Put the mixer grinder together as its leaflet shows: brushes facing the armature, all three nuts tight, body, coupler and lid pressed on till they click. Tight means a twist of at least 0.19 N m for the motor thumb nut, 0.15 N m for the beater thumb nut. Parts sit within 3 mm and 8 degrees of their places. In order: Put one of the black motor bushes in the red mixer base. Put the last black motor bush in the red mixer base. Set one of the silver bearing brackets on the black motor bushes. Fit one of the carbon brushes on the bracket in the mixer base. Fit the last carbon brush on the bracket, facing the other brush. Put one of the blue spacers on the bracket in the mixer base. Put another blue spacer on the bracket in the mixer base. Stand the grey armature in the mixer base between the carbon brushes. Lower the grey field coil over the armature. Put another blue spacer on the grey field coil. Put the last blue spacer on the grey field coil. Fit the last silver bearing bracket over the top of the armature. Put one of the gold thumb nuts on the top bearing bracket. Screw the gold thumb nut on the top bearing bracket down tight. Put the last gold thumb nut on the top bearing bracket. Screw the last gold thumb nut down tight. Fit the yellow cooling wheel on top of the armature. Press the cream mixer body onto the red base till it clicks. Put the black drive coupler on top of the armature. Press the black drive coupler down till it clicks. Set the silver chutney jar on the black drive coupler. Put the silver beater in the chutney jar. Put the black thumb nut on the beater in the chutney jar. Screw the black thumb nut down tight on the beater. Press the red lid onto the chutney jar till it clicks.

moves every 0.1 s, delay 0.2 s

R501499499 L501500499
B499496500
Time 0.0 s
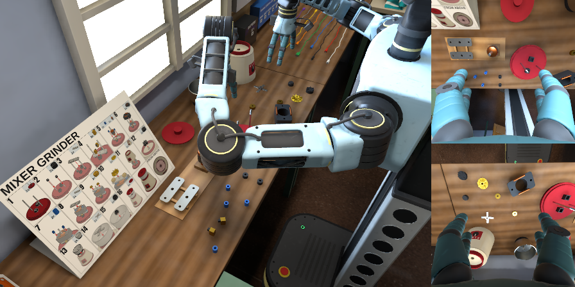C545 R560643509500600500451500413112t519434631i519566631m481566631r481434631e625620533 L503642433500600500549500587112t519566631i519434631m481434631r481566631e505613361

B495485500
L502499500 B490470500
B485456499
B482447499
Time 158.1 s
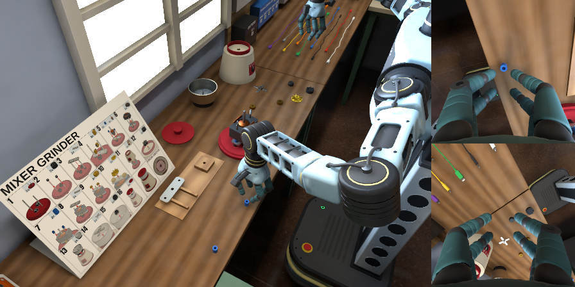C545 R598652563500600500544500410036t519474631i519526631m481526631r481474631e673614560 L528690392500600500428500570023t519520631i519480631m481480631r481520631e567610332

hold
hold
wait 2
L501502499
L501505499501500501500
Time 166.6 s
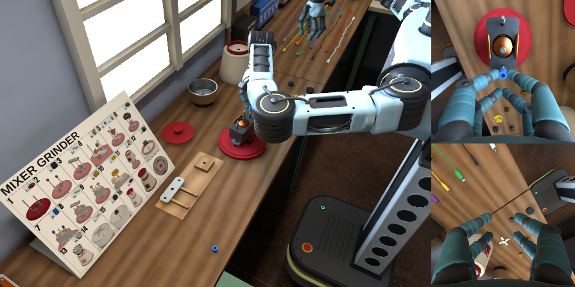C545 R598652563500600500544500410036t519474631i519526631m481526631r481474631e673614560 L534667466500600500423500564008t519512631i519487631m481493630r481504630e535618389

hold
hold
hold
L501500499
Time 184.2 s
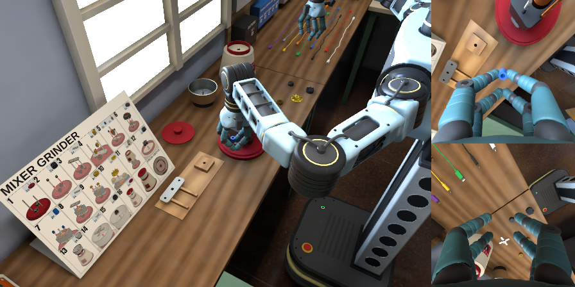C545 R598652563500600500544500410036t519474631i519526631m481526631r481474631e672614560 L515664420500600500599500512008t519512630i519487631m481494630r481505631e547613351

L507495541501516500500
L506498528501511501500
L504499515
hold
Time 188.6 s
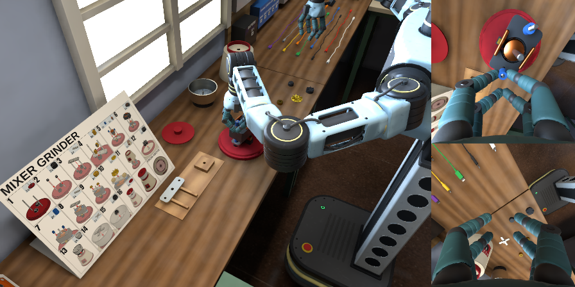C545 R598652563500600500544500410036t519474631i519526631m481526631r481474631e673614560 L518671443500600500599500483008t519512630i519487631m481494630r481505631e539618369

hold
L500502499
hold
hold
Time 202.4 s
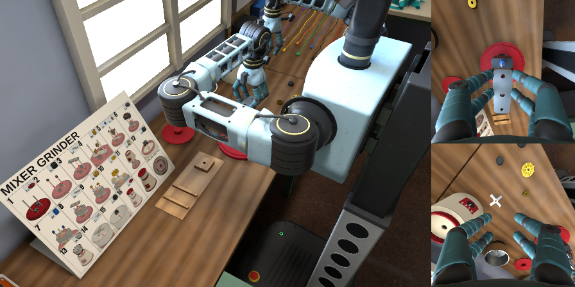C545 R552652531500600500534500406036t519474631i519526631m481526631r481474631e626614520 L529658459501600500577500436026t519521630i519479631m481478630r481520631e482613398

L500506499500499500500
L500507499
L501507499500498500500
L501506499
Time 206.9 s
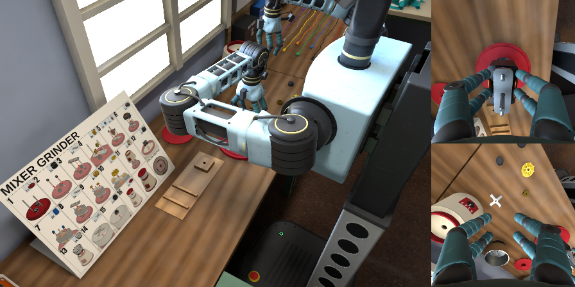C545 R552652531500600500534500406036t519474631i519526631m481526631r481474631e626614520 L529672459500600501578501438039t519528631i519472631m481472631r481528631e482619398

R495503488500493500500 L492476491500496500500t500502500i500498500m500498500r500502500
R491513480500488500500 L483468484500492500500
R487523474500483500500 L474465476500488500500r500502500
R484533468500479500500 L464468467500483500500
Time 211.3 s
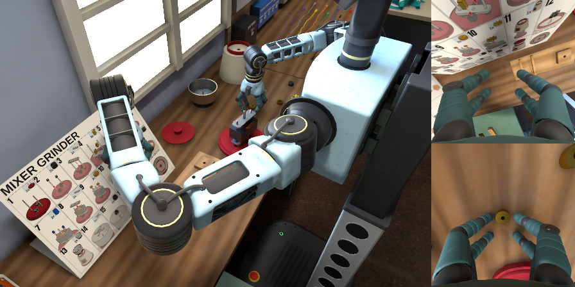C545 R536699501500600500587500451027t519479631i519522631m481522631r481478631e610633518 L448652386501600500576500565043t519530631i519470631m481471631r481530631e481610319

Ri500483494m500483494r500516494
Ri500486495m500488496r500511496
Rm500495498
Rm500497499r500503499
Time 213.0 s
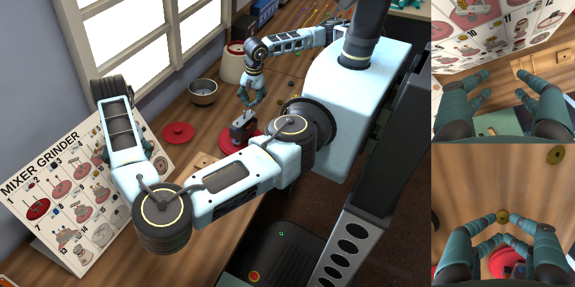C545 R535687495500600500591500459018t519482630i519517630m481506627r481493627e608630519 L448652386501600500576500565043t519530631i519470631m481471631r481530631e481610319

R488451449500478500500
R487452448499477500500e450480495
R487458447499476499500e450469495
R487464446499476499500e448461491
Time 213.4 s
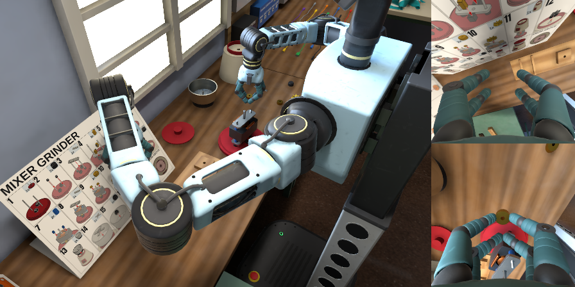C545 R531671481499600501598501480018t519482630i519517630m481506627r481493627e596628519 L448652386501600500576500565043t519530631i519470631m481471631r481530631e481610319

R487473446500476499500e450467486
R487481446500475500500e451477480
R488491448499476500500e455489476
R488500451499478500500e461496477
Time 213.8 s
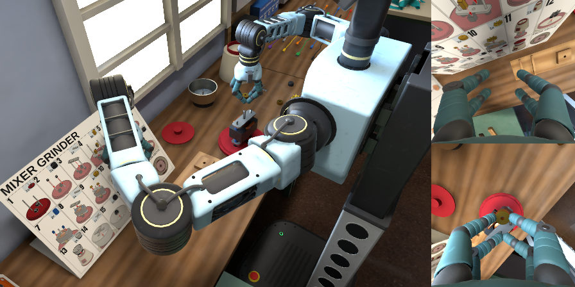C545 R526659464500600501600500506018t519482630i519517630m481506627r481493627e580618516 L448652386501600500576500565043t519530631i519470631m481471631r481530631e481610319

R491507460499482500500
R493511469499486501500
R496512481499491501500
R498510489
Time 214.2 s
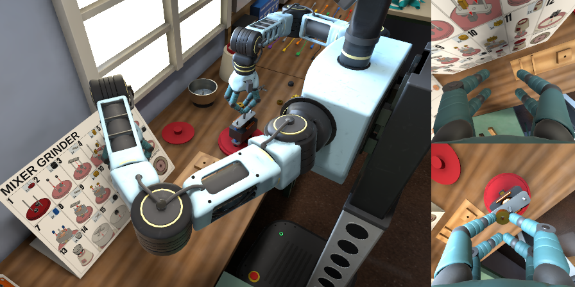C545 R522658448501600501595499530018t519482630i519517630m481506627r481493627e566615509 L448652386501600500576500565043t519530631i519470631m481471631r481530631e481610319

R500507496
R501503499500499500500
hold
hold
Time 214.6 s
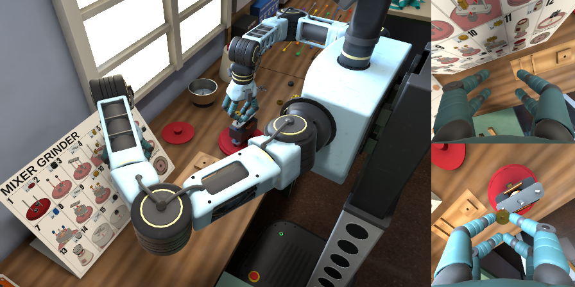C545 R521661443500600500593500537018t519482630i519517630m481506627r481493627e563617506 L448652386501600500576500565043t519530631i519470631m481471631r481530631e481610319

hold
hold
hold
R502500501
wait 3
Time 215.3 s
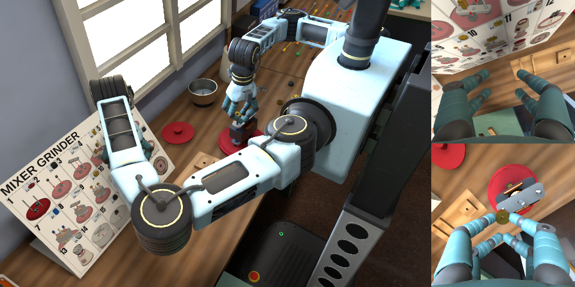C545 R521661443500600500593500538018t519482630i519517630m481506627r481493627e563617506 L448652386501600500576500565043t519530631i519470631m481471631r481530631e481610319

hold
R501500500
R502502500500500501500
R502504500
R502505501
R502506500
R502507500
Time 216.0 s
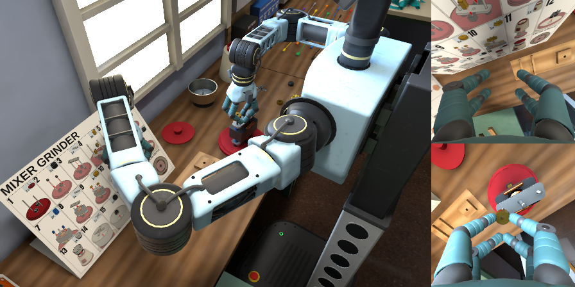C545 R521662443500600500593500538018t519482630i519517630m481506627r481493627e563617506 L448652386501600500576500565043t519530631i519470631m481471631r481530631e481610319

R502507500
R501507500
R501507500
R501507500
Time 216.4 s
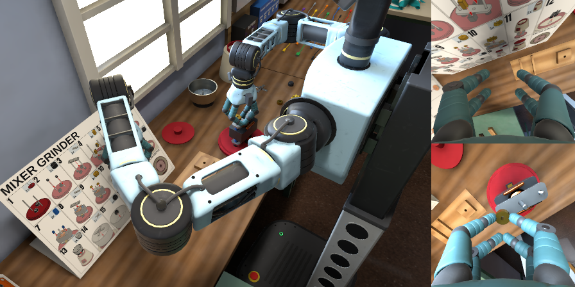C545 R521665443500600500593500538018t519482630i519517630m481506627r481493627e563618506 L448652386501600500576500565043t519530631i519470631m481471631r481530631e481610319

R502507500
R502506501
R502505501
R501504501
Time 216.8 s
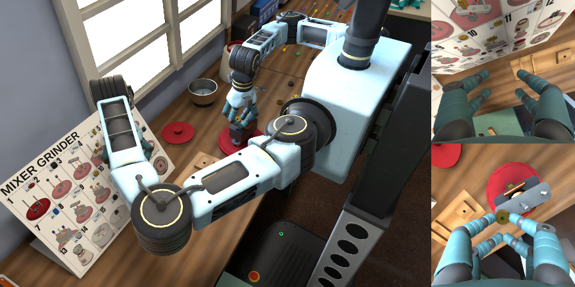C545 R521667443500600500593500538018t519482630i519517630m481506627r481493627e564619506 L448652386501600500576500565043t519530631i519470631m481471631r481530631e481610319

R501503500
hold
hold
hold
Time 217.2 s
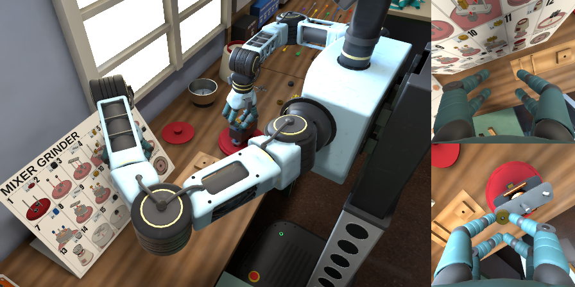C545 R521669443500600500593500538018t519482630i519517630m481506627r481493627e564620506 L448652386501600500576500565043t519530631i519470631m481471631r481530631e481610319

R501499500500504500500
R499499500500511500500t500508498i500487496m500499500r500502500
R496499499499531500500i500488496r500501500
R493500499499551500500
R491500501500566500500
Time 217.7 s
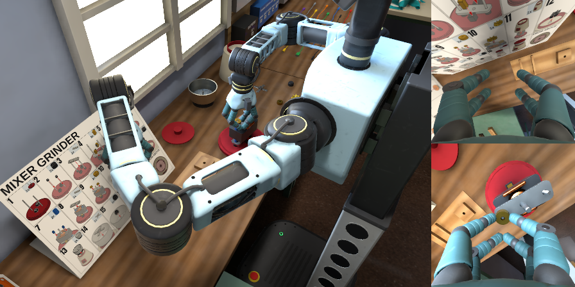C545 R521668443500600500595500532018t519482630i519517630m481507627r481493627e564620506 L448652386501600500576500565043t519530631i519470631m481471631r481530631e481610319

R490500503500573500500t500507498
R490500505500576500500
R491500507500577500500
R492500509500577500500
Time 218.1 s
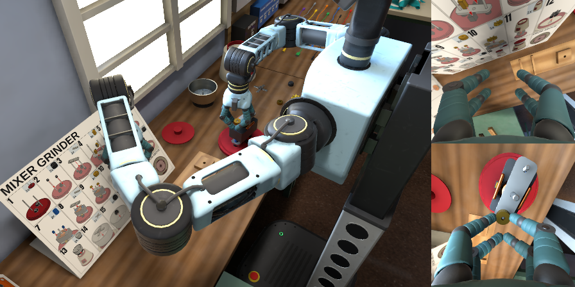C545 R517668443500600500593500464018t518483630i519517630m481507627r481493627e563621505 L448652386501600500576500565043t519530631i519470631m481471631r481530631e481610319

R494500511500577500500
R497500512500577500500
R499500512500573500500t500505499i500491497m500499500r500501500
R500500509500550500500t500502500i500497499m500499500r500501500
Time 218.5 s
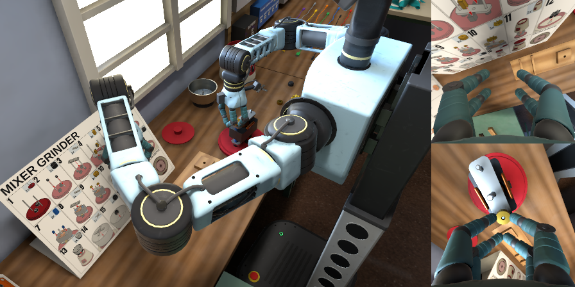C545 R515668446500600500535500406018t518483630i519518630m481507627r481493627e563624504 L448652386501600500576500565043t519530631i519470631m481471631r481530631e481610319

R501500504500520500500t500499500i500501500m500501500r500499500
R501500498500482500500t500497500i500503500m500503500r500497500
R501500493500452501500t500496500i500503500m500504500r500496500
R503500490500434501500
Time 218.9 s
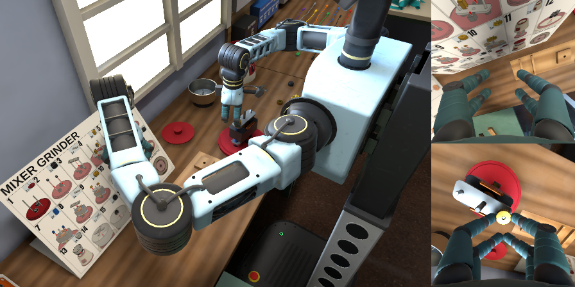C545 R515668448500600500485500401021t518482631i519520631m481507628r481492627e564626505 L448652386501600500576500565043t519530631i519470631m481471631r481530631e481610319

R506500489500426501500t500499500
R508500490500423500500m500505501r500495501 L502499500
R510500491500422500500m500505501
R512500493500422500500t500499500m500507502r500493502
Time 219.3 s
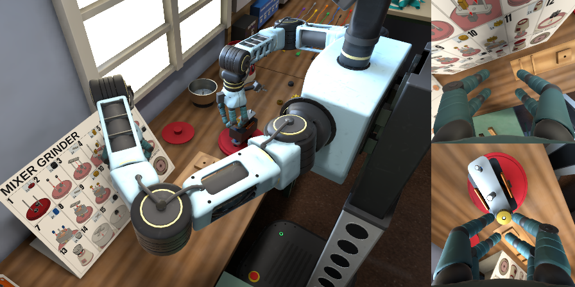C545 R515669445500600500551500414027t518479631i519522631m481511628r481489628e563624504 L448652386501600500576500565043t519530631i519470631m481471631r481530631e481610319

R513500495500422500500m500507502r500493502
R513500498500423500500m500506502r500494502
R513500500500427500500t500504500i500496500m500500502r500501502
R509499501500450500500r500502501
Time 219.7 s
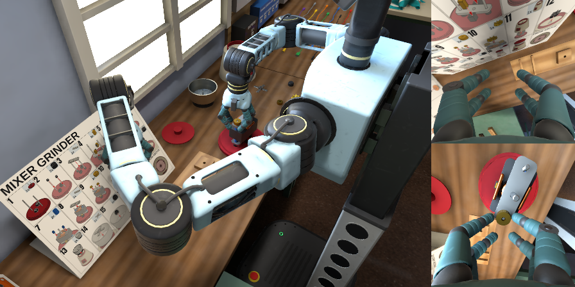C545 R518669443500600500598500482027t518478631i519522631m481518630r481482629e563622505 L448652386501600500576500565043t519530631i519470631m481471631r481530631e481610319

R505499501500480500500m500497501r500503501
R498499500500518500500t500501500m500499500r500501500
R494500499500547500500t500504499i500494498m500494498r500505498
R491500500500566500500t500507497i500489496m500490496r500510496
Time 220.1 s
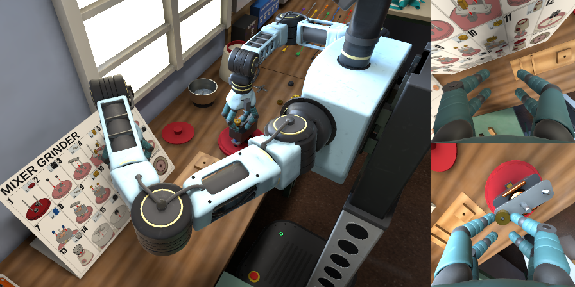C545 R521669443500600500595500532022t518481631i519519631m481517631r481483631e564620506 L448652386501600500576500565043t519530631i519470631m481471631r481530631e481610319

R490500502500574500500i500488496m500489496r500511496
R490499505500577500500t500506498
R491499507500578501500t500507498i500488496m500495498r500505498
R493499509500578501500r500503499
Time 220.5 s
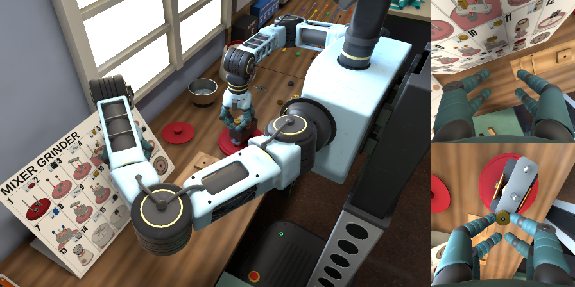C545 R517669443501600500594499465019t518483630i519518630m481508628r481492628e563621505 L448652386501600500576500565043t519530631i519470631m481471631r481530631e482610319

R494499511500578501500
R497499512500577500500
R499499512500573500500
R500499509500554500500
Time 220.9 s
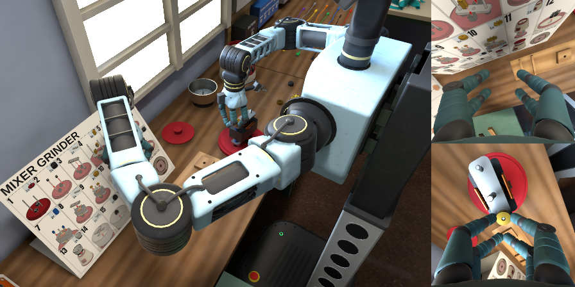C545 R515669446500600500535500406018t518483630i519518630m481507627r481493627e563624505 L448652386501600500576500565043t519530631i519470631m481471631r481530631e481610319

R500499506500531500500
hold
hold
hold
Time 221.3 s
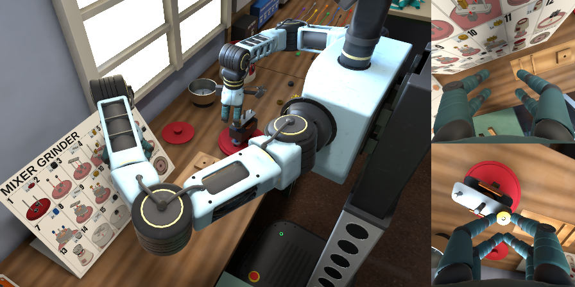C545 R515669448500600500480499402018t518484630i519518631m481507627r481493627e565626505 L448652386501600500576500565043t519530631i519470631m481471631r481530631e481610319

hold
R500499500500496500500t500503499i500493498m500499500r500501500
R500499498500489500500t499500500i500499500m500501500r500501500
R501499495500469500500t500498500i500502500m500502500r500498500
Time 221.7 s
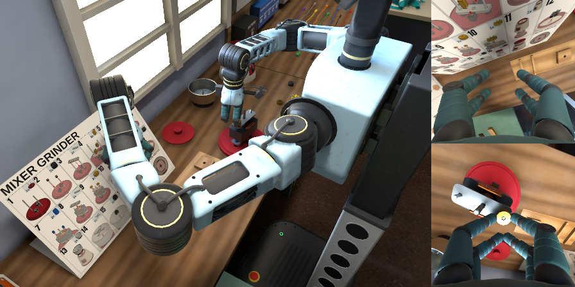C545 R515669449500600500478500403018t518484630i519518631m481507627r481493627e565626505 L448652386501600500576500565043t519530631i519470631m481471631r481530631e481610319

R501500491500448500500t500496500i500504500m500504500r500496500
R504500489500432500500
R506500488500425501500m500503500r500497500
R508499490500423501500i500500499m500507502r500493502
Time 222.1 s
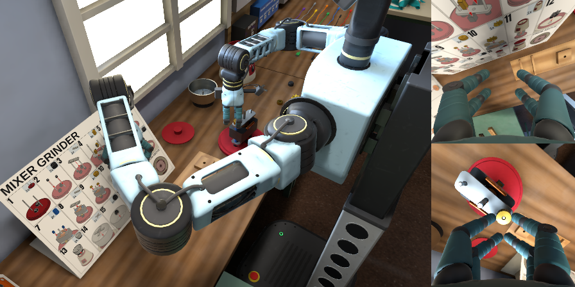C545 R514669447500600500512500401024t518480630i519521631m481510628r481491627e564625505 L448652386501600500576500565043t519530631i519470631m481471631r481530631e481610319

R510499491500423500500i500499500m500509502r500491502
R511499494500422500500t500499501i500500501m500509503r500491503
R512499496500422500500i500501501m500507502r500493502
R513500498500422500500
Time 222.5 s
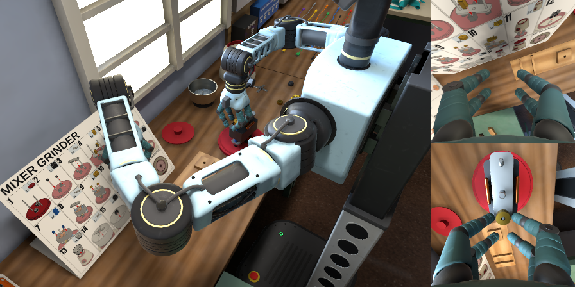C545 R516669444500600500582500443026t518479630i519522631m481516629r481484629e562623504 L448652386501600500576500565043t519530631i519470631m481471631r481530631e481610319

R514500500500427500500t500505500i500494500m500497501r500503501
R510500501500450500500r500503501
R505500501500480500500r500504501
R498499500500518500500t500502499i500496498m500497499r500503499
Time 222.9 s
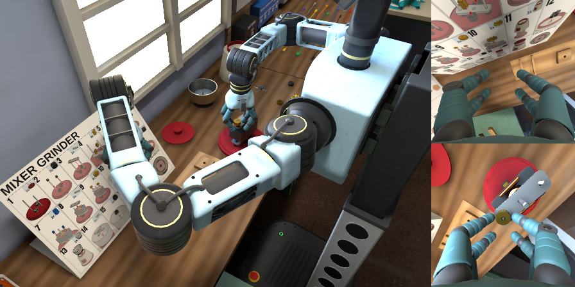C545 R520669443500600500598500522024t518480631i519520631m481520631r481481631e563620505 L448652386501600500576500565043t519530631i519470631m481471631r481530631e481610319

R494499499500547500500t500505498i500492497m500494497r500507497
R491499500500566500500t500508497i500488495m500490496r500510495
R490500502500574500500
R490499505500577500500t500509497i500487495m500493497r500507497
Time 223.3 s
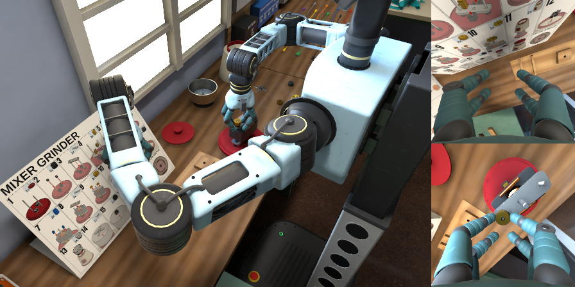C545 R519669443500600500600500506020t518481631i519518631m481515630r481486630e563620505 L448652386501600500576500565043t519530631i519470631m481471631r481530631e481610319

R491499507500578501500r500504499
R493499509500578501500m500498499
R495499510500578500500i500486495
R497499511500578500500
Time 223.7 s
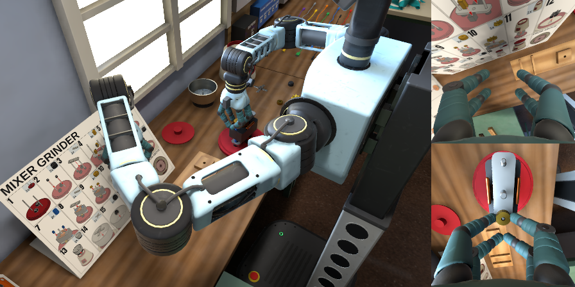C545 R516669444500600500571500429019t518482630i519518631m481507627r481493627e563622504 L448652386501600500576500565043t519530631i519470631m481471631r481530631e482610319

R499499512500573500500t500506498i500490497m500499500r500501500
R500499508500550500500t500502499i500497499
R501499504500520500500t500499500i500501500m500501500r500499500
R501499497500482500500t500497500i500503500m500503500r500497500
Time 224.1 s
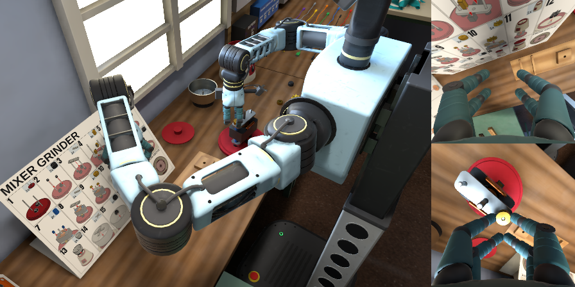C545 R515669448500600500496500400020t518482630i519518631m481508627r481493627e564625505 L448652386501600500576500565043t519530631i519470631m481471631r481530631e482610319

R501499493500453500500t500496500i500503500m500504500r500496500
R503500490500434500500r500496500
R505500489500426500500t500499500m500507501r500492501
R508499490500423500500m500508503r500491503
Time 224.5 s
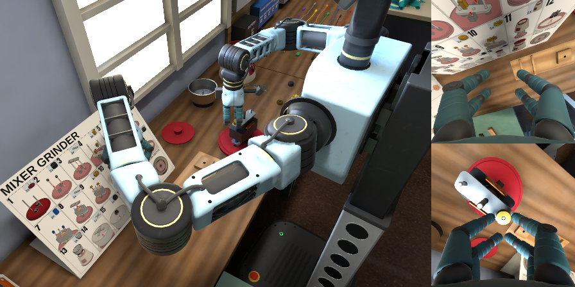C545 R514669447500600499513499401026t518479631i519521631m481510627r481491627e564625505 L448652386501600500576500565043t519530631i519470631m481471631r481530631e482610319

R510499491500423501500t500500501m500509503r500491503
R512499493500422501500r500493503
R513500495500422501500m500505502
R514500498500422500500m500503501r500497501
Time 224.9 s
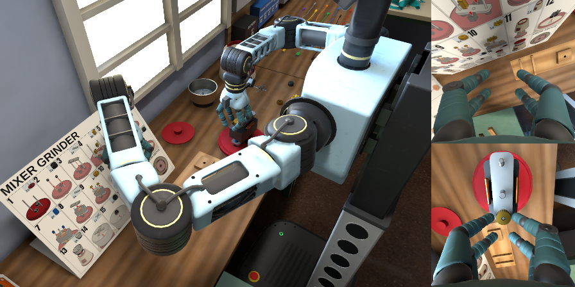C545 R516669444500600500582500443028t518478631i519522631m481518630r481482630e562622504 L448652386501600500576500565043t519530631i519470631m481471631r481530631e481610319

R513500500500427500500t500505500i500494500m500497501r500504501
R509499501500450500500
R504500501500480500500t500503500i500498500m500498500r500502500
R498499500500518500500t500504498i500495498m500495498r500505498
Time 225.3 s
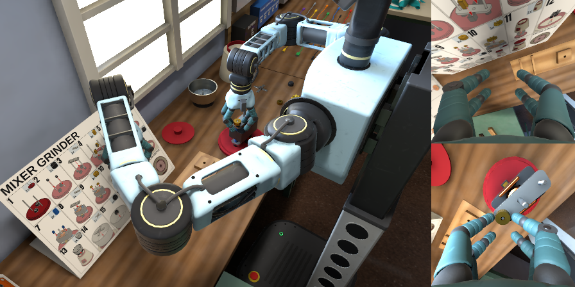C545 R520669443500600500598500522024t518480632i519520631m481520631r481480631e563620506 L448652386501600500576500565043t519530631i519470631m481471631r481530631e481610319

R494500500500547500500t500507497i500490496m500491496r500509496
R491499500500566500500t500508497i500488496m500489496r500511496
R490499502500574500500i500488496m500491497
R490499504500577500500t500509497i500487495m500494498r500506498
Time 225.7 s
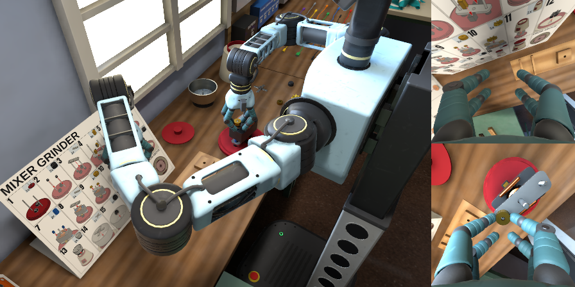C545 R519669443500600500600500505019t518483631i519518631m481514629r481487629e563620506 L448652386501600500576500565043t519530631i519470631m481471631r481530631e481610319

R491499507500578500500m500496499
R493499509500578500500t500508498i500488496m500498500
R495499510500578500500t500507498i500489496m500500501r500500501
R497499511500578500500t501506499i500490497m500502501r500499501
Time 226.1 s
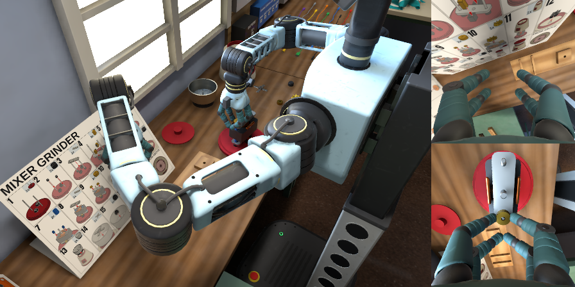C545 R516669444500600500571499429018t518483631i519518631m481507627r481493627e563622504 L448652386501600500576500565043t519530631i519470631m481471631r481530631e481610319

R499499512500574500500t501505499i500492498m500503501r500497501
R500499509500554500500t500504499i500494498m500505501r500496501
R501499505500531500500t500502499i500495498m500505501r500495501
R501500502i500496499m500505502r500495502
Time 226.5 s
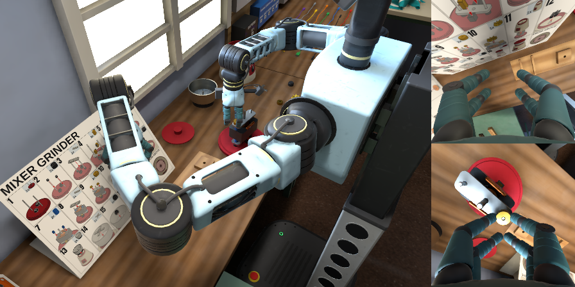C545 R515669448500600499495499400019t519483631i519518631m481509628r481491628e564625505 L448652386501600500576500565043t519530631i519470631m481471631r481530631e482610319

Rt500501500m500504502r500496502
Rt500504499i500493498m500500501r500499500
Rt500505499i500491497m500496499r500503499
R501500500500498500500t500503499i500495499m500498499r500502499
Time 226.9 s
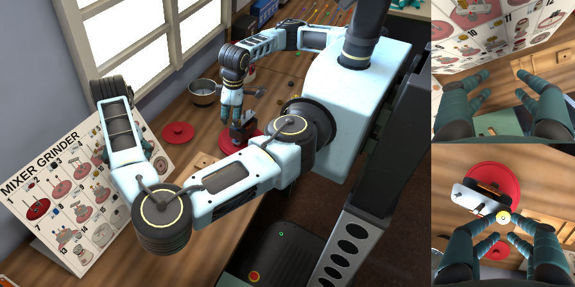C545 R514669448500600499478499403020t518482631i519518631m481514630r481486630e565626505 L448652386501600500576500565043t519530631i519470631m481471631r481530631e482610319

R501500499500494500500t500499500i500501500m500501500r500499500
R501499497500480500500t500497500i500503500m500504501r500496501
R502499493500459500500t500495500i500505500m500506501r500494501
R503499491500440501500m500506501r500494501
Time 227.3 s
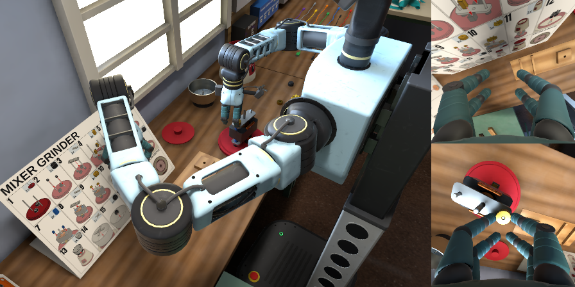C545 R514669448500600499481499402021t518482631i519519631m481513630r481488629e565625505 L448652386501600500576500565043t519530631i519470631m481471631r481530631e481610319

R504499489500428501500i500502500m500506500r500494500
R506499490500424501500r500495501
R509500491500423500500m500504501
R511500492500423500500r500497501
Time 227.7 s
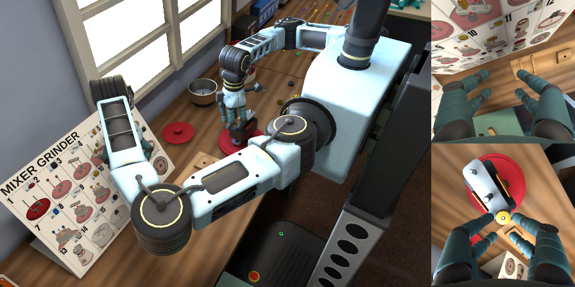C545 R515669445500600500542500409029t518477631i519523631m481519630r481481630e563624505 L448652386501600500576500565043t519530631i519470631m481471631r481530631e481610319

R512500494500423500500
R513500497500422501500m500501500
R514499500500422501500
R512499501500437500500t500506500i500494500m500494500r500505500
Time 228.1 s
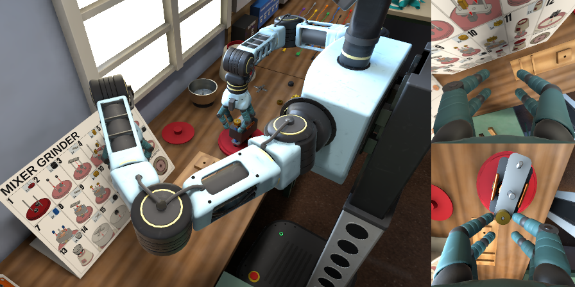C545 R518669443500600500596500472029t518477631i519523631m481522631r481478631e562621505 L448652386501600500576500565043t519530631i519470631m481471631r481530631e481610319

R507499501500464500500m500495500
R501500500500499500500m500495500r500505500
R496500499500534500500t500503498i500496498m500497498r500504498
R492500499500558500500t500505498i500492497m500493497r500508497
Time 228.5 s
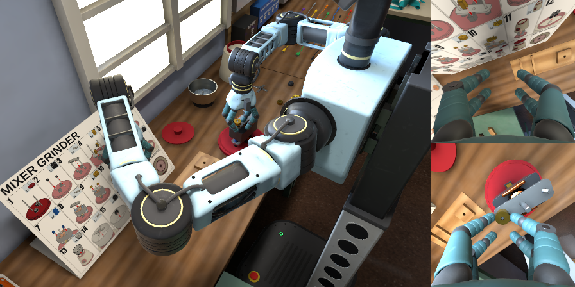C545 R521669443500600500594500533022t519481632i519519631m481518631r481481631e564620506 L448652386501600500576500565043t519530631i519470631m481471631r481530631e481610319

R490500501500571500500t500507497i500489495m500491496r500509496
R490499503500576500500i500489496m500492497r500508497
R491499506500577500500t500509497i500487495m500492497r500507497
R492499508500578500500m500495499r500505499
